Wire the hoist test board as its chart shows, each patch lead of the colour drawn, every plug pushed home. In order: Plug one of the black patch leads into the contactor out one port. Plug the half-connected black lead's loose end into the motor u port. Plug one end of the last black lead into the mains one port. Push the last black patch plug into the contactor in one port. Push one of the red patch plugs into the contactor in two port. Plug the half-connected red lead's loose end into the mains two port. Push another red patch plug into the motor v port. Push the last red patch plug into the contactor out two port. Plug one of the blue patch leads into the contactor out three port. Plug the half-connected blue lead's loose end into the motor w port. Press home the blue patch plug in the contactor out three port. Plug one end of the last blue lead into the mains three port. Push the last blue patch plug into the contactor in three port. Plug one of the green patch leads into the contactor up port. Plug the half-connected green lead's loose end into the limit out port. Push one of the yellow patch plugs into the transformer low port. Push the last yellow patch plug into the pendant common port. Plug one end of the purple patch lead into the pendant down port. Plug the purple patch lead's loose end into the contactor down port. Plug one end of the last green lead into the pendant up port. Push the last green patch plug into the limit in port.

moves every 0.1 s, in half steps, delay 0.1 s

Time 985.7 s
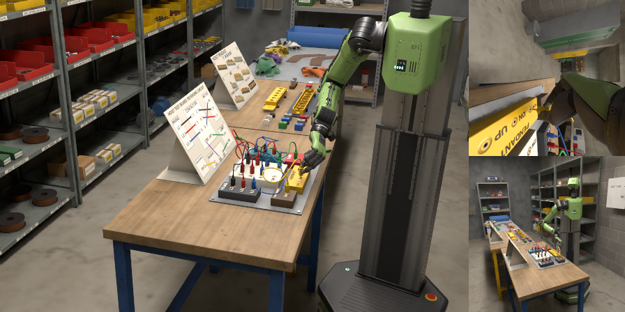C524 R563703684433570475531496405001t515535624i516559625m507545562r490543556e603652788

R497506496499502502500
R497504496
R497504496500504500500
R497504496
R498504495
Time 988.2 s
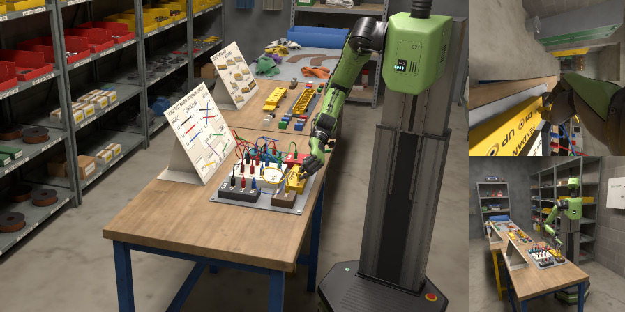C524 R562708683432570478527497404000t514536624i516558625m507545562r490543556e608656784

R496504507
R496508507
R496512507
R498514508
R499516511t506529487
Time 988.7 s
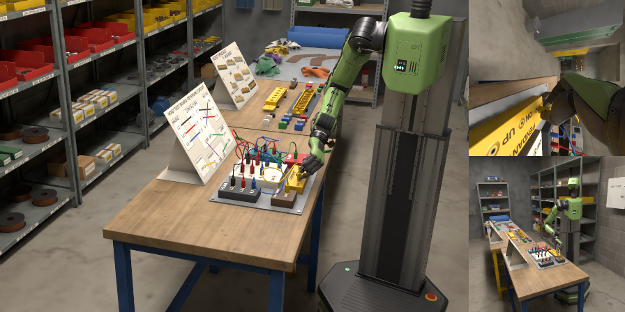C524 R562708684432570478528497404000t514536624i516558625m507545562r490543556e608656785

R496518509
R494518508505502498500
hold
hold
hold
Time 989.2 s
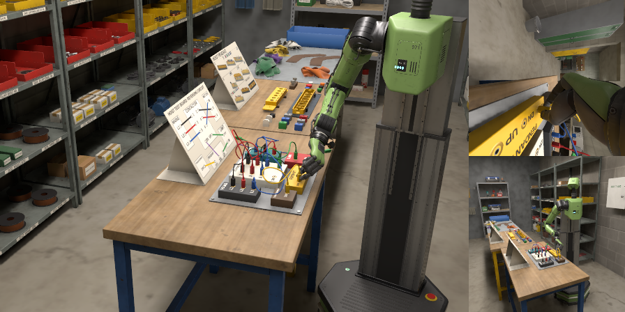C524 R562709684432570479527497404000t515537624i516558625m507545562r490543556e608656784

hold
R497506505502500501500
R496500503t505521491i504477490
R496500503500500500500t501508498i501492498
Rt499499500i500501500
Rt499498500i500502500
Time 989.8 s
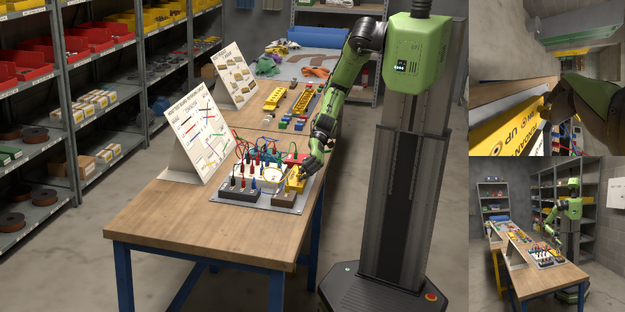C524 R562708684432570478528497404001t515536624i516560626m507545562r490543556e607656785

Rt500497500i500502500
Rt500496500i500502500
Rt500493500i500505499m500499505r500498504
Ri499505499m500499504r500497506
Rm500499508r500497507
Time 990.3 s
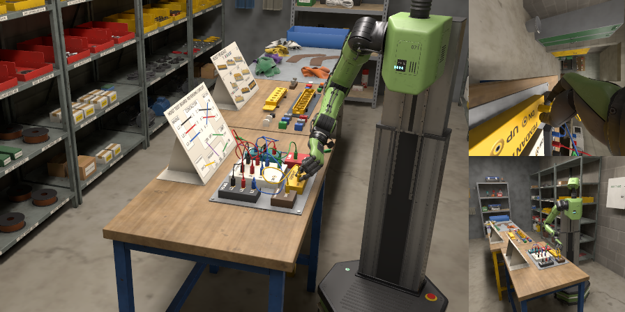C524 R562709684432570479527497404011t515529624i516566625m507544566r490541559e607656785

Ri499500500m499500506r500499506
R501498498
R504494500500500500500
R506486501m500500502r500500501
R509480504501498498500m500500502
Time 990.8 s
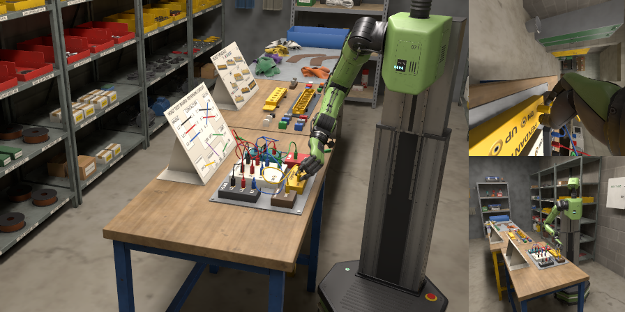C524 R562707684432570479528497404012t515528624i515567625m506544572r490540565e607655785

R510474507502498496500m500500502
R512470508500498496500m500500502
R514466507500496496500
R516462508500494496500
R516460508500492496500
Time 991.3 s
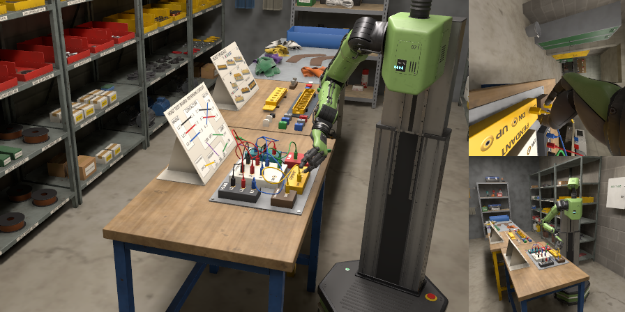C524 R566699686436573477531497405012t515528624i515567625m506543574r490540566e600649790

R513460506499490493500
R509462504501488489500
R506462501503486486500
R504466497503484484500
R504468493504482482500
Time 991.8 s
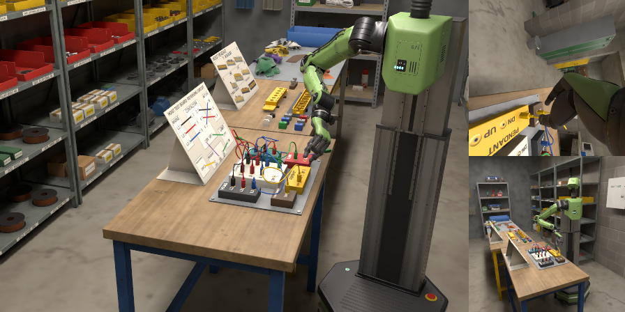C524 R569689687447580471541494409012t515528624i515567625m506543574r490540566e575631792

R504472491508482479500
R509476491512484479500
R512478490515484478500
R515482492519486478500
R517484493523486480500
